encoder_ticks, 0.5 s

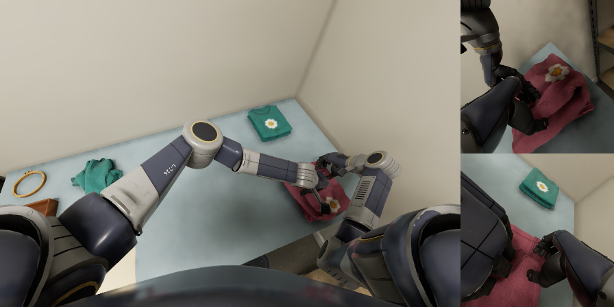R joints 70 18 -34 85 36 -82 -49, 420 -404 67, -11 3 -99, 96 26 -10, 37, tips 15 21 124, 21 73 125, 4 74 126, -13 74 122, -28 76 109. L joints -33 70 -105 54 58 -33 38, 331 -317 78, 0 0 -100, -35 94 0, 44, tips 15 -17 124, 21 -76 125, 4 -76 125, -13 -77 122, -28 -79 109. Torso joints 683. Base. Head 0 58. Camera 102 -3 729, 53 0 -85, 0 -100 0
2842,2251,1663,3021,2454,1115,1489,37,15,21,124,21,73,125,4,74,126,-13,74,122,-28,76,109,1672,2843,849,2659,2708,1670,2477,44,15,-17,124,21,-76,125,4,-76,125,-13,-77,122,-28,-79,109,683,0,0,2048,2047,2708

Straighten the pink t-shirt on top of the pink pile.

2878,2203,1686,3042,2496,1151,1410,38,15,21,124,21,74,126,4,74,125,-13,74,122,-28,76,109,1672,2844,849,2659,2708,1669,2477,45,15,-17,124,21,-77,125,4,-76,125,-13,-77,122,-28,-79,109,682,0,0,2048,2047,2708
